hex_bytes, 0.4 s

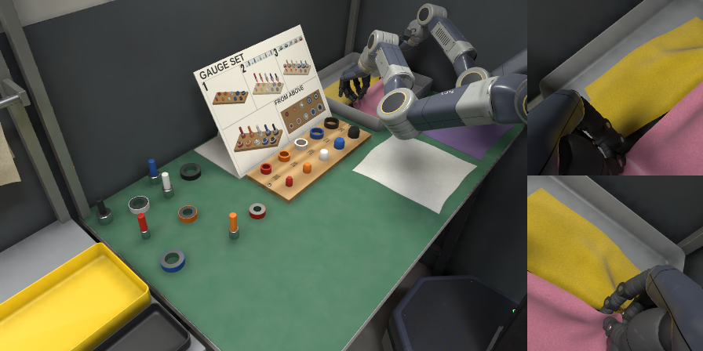R 437 708 1366, 5 99 -14, -74 13 66, 0, tips 19 49 120, 27 58 126, 4 51 123, -12 55 119, -28 51 109. L 309 708 1228, 20 98 0, 63 -13 -77, 0, tips 13 -40 121, 21 -46 124, 4 -53 122, -12 -53 119, -27 -87 110. Base. Camera 1602, 0 65 76, 100 0 0

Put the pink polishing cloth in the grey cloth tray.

7EA90B8658427F9803FFF8008008008008008008008008008008008008008008007D36F585F7C68057F4FFF800800800800800800800800800800800800800800800800800800
